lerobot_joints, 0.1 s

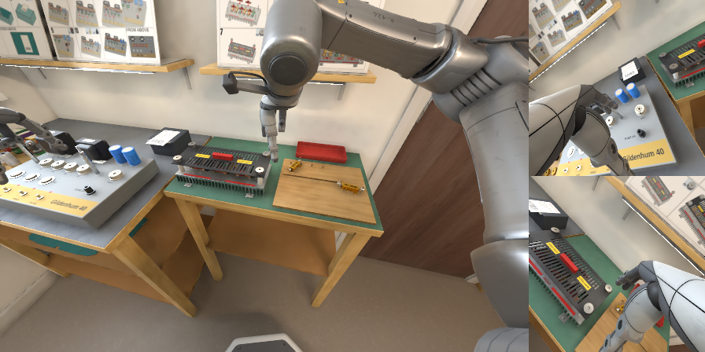R joints 99 51 -58 111 -103 100 -100, 528 -51 193, 0 0 -100, 100 -3 0, 104, tips 9 -9 133, 26 112 135, 7 113 135, -10 44 71. L joints 14 87 23 127 87 -92 38, 488 465 199, 0 0 -100, -100 4 0, 104, tips 9 10 133, 26 -112 135, 6 -112 135, -10 -44 71. Torso joints 564. Base. Head -5 41. Camera 138 -6 421, 76 -6 -65, -8 -100 0
{"right_j1.pos": 99.1, "right_j2.pos": 50.9, "right_j3.pos": -58.2, "right_j4.pos": 111.0, "right_j5.pos": -103.3, "right_j6.pos": 99.7, "right_j7.pos": -99.6, "right_grip.pos": 100, "right_thumb_x.pos": 8.8, "right_thumb_y.pos": -9.5, "right_thumb_z.pos": 133.2, "right_index_x.pos": 25.8, "right_index_y.pos": 111.7, "right_index_z.pos": 135.1, "right_middle_x.pos": 6.5, "right_middle_y.pos": 112.5, "right_middle_z.pos": 135.3, "right_ring_x.pos": -10.4, "right_ring_y.pos": 43.9, "right_ring_z.pos": 71.1, "left_j1.pos": 14.3, "left_j2.pos": 86.7, "left_j3.pos": 23.4, "left_j4.pos": 127.2, "left_j5.pos": 87.0, "left_j6.pos": -92.4, "left_j7.pos": 37.8, "left_grip.pos": 100, "left_thumb_x.pos": 8.8, "left_thumb_y.pos": 9.5, "left_thumb_z.pos": 133.2, "left_index_x.pos": 25.8, "left_index_y.pos": -112.4, "left_index_z.pos": 134.9, "left_middle_x.pos": 6.5, "left_middle_y.pos": -112.4, "left_middle_z.pos": 135.3, "left_ring_x.pos": -10.4, "left_ring_y.pos": -43.6, "left_ring_z.pos": 71.1, "t1.pos": 563.6, "forward.pos": 0.0, "left.pos": 0.0, "turn_left.pos": 0.0, "pan.pos": -4.7, "tilt.pos": 40.6}

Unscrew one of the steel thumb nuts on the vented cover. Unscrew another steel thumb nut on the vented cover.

{"right_j1.pos": 104.8, "right_j2.pos": 48.7, "right_j3.pos": -66.2, "right_j4.pos": 109.0, "right_j5.pos": -101.7, "right_j6.pos": 101.7, "right_j7.pos": -86.6, "right_grip.pos": 88, "right_thumb_x.pos": 9.8, "right_thumb_y.pos": -0.5, "right_thumb_z.pos": 133.2, "right_index_x.pos": 25.8, "right_index_y.pos": 103.7, "right_index_z.pos": 135.1, "right_middle_x.pos": 6.5, "right_middle_y.pos": 105.5, "right_middle_z.pos": 135.3, "right_ring_x.pos": -10.4, "right_ring_y.pos": 43.9, "right_ring_z.pos": 71.1, "left_j1.pos": 20.0, "left_j2.pos": 86.1, "left_j3.pos": 16.6, "left_j4.pos": 125.5, "left_j5.pos": 91.2, "left_j6.pos": -88.0, "left_j7.pos": 28.2, "left_grip.pos": 86, "left_thumb_x.pos": 9.8, "left_thumb_y.pos": 0.5, "left_thumb_z.pos": 134.2, "left_index_x.pos": 25.8, "left_index_y.pos": -104.4, "left_index_z.pos": 135.9, "left_middle_x.pos": 6.5, "left_middle_y.pos": -104.4, "left_middle_z.pos": 135.3, "left_ring_x.pos": -10.4, "left_ring_y.pos": -43.6, "left_ring_z.pos": 71.0, "t1.pos": 564.1, "forward.pos": 0.0, "left.pos": 0.1, "turn_left.pos": 0.0, "pan.pos": -4.7, "tilt.pos": 40.6}
